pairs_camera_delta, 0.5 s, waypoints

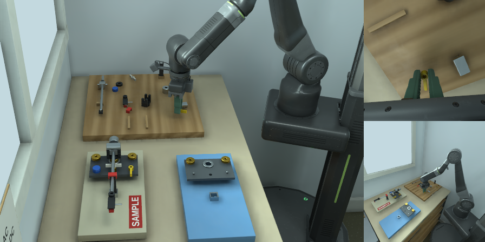R -13 -43 1557, -4 83 56, 22 -54 81, 13. Base. Camera 888, 4 -83 -55

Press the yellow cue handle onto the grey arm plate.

position x=+66 y=+70 z=-135 rotation rx=-1.3 ry=+27.5 rz=+18.3 grip=-13 | base forward=+0 left=+0 turn_left=+0.0
